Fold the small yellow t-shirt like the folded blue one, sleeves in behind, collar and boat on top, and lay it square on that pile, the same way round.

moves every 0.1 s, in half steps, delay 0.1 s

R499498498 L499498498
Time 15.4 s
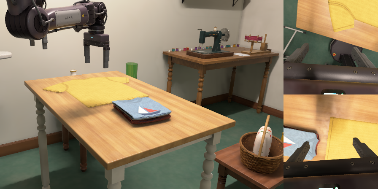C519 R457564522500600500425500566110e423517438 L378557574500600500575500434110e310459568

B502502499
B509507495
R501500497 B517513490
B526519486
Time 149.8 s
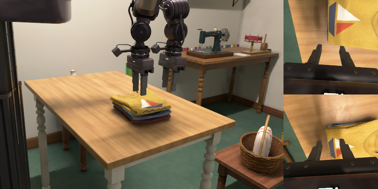C519 R504577477503600502449500586044e509481408 L532577494496600497449500586044e492475547

R497500503
hold
hold
hold
R498496494500498500508 L486496509500496500508
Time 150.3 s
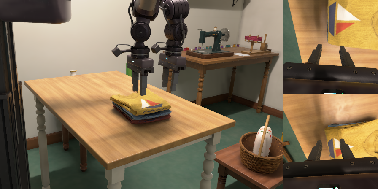C519 R504577477503600502449500586044e509481408 L532577494496600497449500586044e491475547

R496492489500496500516 L476492516500494500516
R494490487500496500500 L469490522499492498500
R494488487500496500524 L466490525499492498524
R495488485498494501500 L462490527502490499500
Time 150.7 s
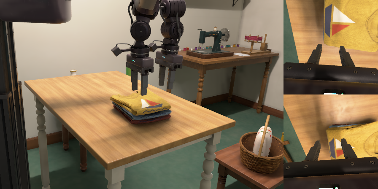C519 R503576475503600502447500585059e509480406 L528576497497600497445501584044e490474552

R495488483498494501508 L461488529502490499520
R494488481500494500500 L458486532500490500500
R494486481500494500509 L454486534500488500508
R493484479500492500500 L450486535502488499500
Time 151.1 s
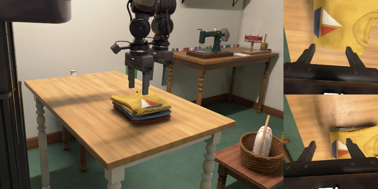C519 R503574471502600501443500582076e508478403 L520574504497600497439501579077e486473562

R493484477500492500508 L449486537502488499509
R493484477498492501500 L449484539501486502500
R493484477498492501508 L448484540501486502508e467486542
R495484477500492500500e495484477 L446484540502486499500
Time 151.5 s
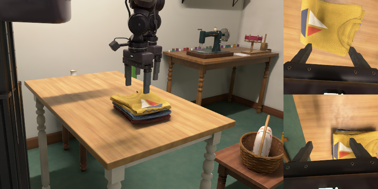C519 R501570467502600501438501578093e507476398 L509571512498600497431500573094e479472573

R494484475500492500508e496474480 L444484541502486499508
R492484475500492500500e495476483 L444484541502486499500
R492484475499492503500 L444484543502486499500
R492484475499492503500 L446484540500486500500
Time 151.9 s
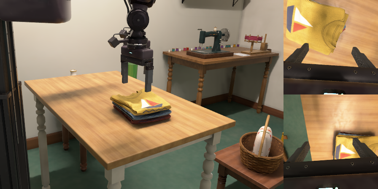C519 R500567461502600501433501574109e506471393 L497567521499600498424500565110e469468583

R495484477500492500500e491478480 L448484540500486500500
R495484477500492500500e491472486 L448486540502486499500
R493484477498494501500e493474483 L449486537502486499500
R493486477500494500500e490482482 L452486534502488499500
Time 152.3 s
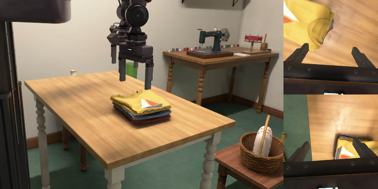C519 R499564456501600501429500570109e504467388 L485564530500600498417501556110e456468593

R493488479500492500500 L454486534503488501500
R495488478498494501500 L457486530501488502500
R496488480498494501500 L461488529500490500500
R496488482500494500500 L462490527502492499500
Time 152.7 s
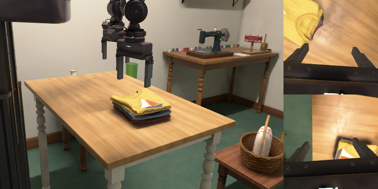C519 R498561452501600500425500566109e502464384 L475561538500600499412500548110e441469599

R495488485500496500500 L466490524502492499500
R494492489500496500500 L476492516500494500500
R498496492 L484494509500496500500
R498496494e497500499 L489496504e484514503
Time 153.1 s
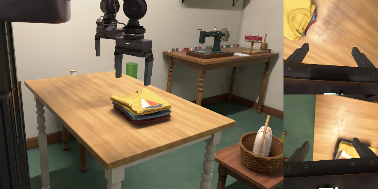C519 R498559449501600500423501563109e500463381 L468559543500600499409501542110e429471602

R498496492500498500500e497496499 L489498506500496500500e481526500
L490498507e483520499
Le496508499
L498498501502500499500
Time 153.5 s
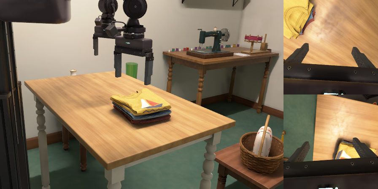C519 R498558448501600500422501562109e499462380 L466559545500600499408500540110e424474603

hold
hold
hold
hold
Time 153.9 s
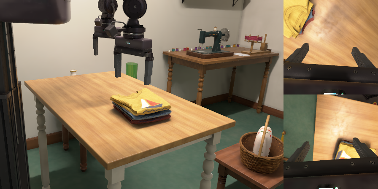C519 R498558448500600500422500562109e499462380 L466559545500600500408500540110e424475603

R499500496
hold
hold
hold
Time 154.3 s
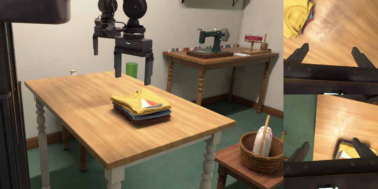C519 R498558447500600500422501562109e499462379 L466559545500600500408500540110e424475603

hold
L497498499
hold
hold
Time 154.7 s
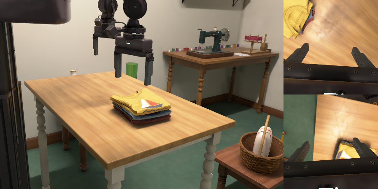C519 R498558447500600500422500562109e499462379 L466559545500600500408500540110e424475603

hold
hold
hold
hold
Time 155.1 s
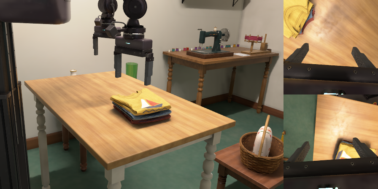C519 R498558447500600500422501562109e499462379 L466558545500600500408500540110e424475603

done
